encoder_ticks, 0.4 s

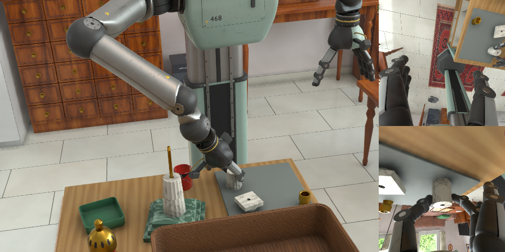R joints 89 41 -121 103 -41 19 -53, 438 -105 52, -22 48 -85, -91 -41 1, 32, tips 0 -25 144, 23 87 141, 0 24 146, -23 81 144. L joints 136 41 -125 125 -69 26 -102, 438 208 299, 0 0 -100, 0 -100 0, 126, tips 0 76 145, 23 -74 147, 0 -74 147, -23 -74 147. Torso joints 790. Base. Camera 1589 -451 849, -87 17 -47, 23 97 -6
3063,2519,673,3216,1585,2265,1446,32,0,-25,144,23,87,141,0,24,146,-23,81,144,3600,2513,623,3470,1265,2346,892,126,0,76,145,23,-74,147,0,-74,147,-23,-74,147,790,0,0,2048

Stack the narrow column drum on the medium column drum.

3107,2530,666,3249,1578,2278,1472,18,0,3,132,23,84,142,0,-17,124,-23,80,144,3602,2513,624,3471,1264,2348,892,126,0,76,145,23,-74,147,0,-74,147,-23,-74,147,789,0,0,2048
